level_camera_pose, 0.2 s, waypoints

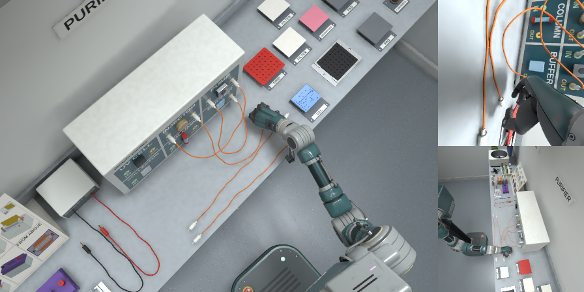R 175 1455 551, 6 65 76, -100 2 7, 14, tips 17 26 106, 17 68 108, 6 44 74, -10 40 66, -21 39 60. Base. Camera 1483, 1 96 28, 100 -1 0
R544864388506565576400502507014t500500500i500500500m500500500r500500500l500500500 B500500500

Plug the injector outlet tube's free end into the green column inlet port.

R544868388506565576400502507014t500499500i500499500 B501500500
